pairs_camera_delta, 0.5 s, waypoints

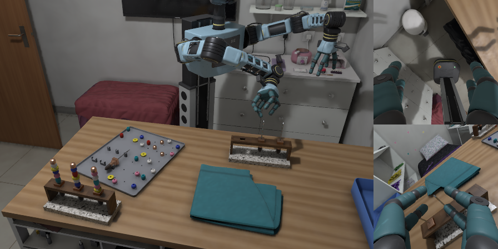R 310 -56 1239, -33 76 -56, -70 19 68, 28, tips 19 -22 131, 19 22 131, -19 22 131, -19 -22 131. L 627 -256 1416, 0 85 52, -78 33 -53, 112, tips 19 66 131, 19 -66 131, -19 -66 131, -19 66 131. Base. Camera 1657, 0 -85 -52

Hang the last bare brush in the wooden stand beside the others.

R: position x=-138 y=-21 z=-31 rotation rx=+2.6 ry=+33.5 rz=-27.2 middle middle_x=+0 middle_y=+0 middle_z=+0 ring ring_x=+0 ring_y=+0 ring_z=+0 | L: position x=-1 y=+0 z=-1 rotation rx=-0.1 ry=+0.0 rz=-0.1 | base forward=+0 left=+0 turn_left=+0.0
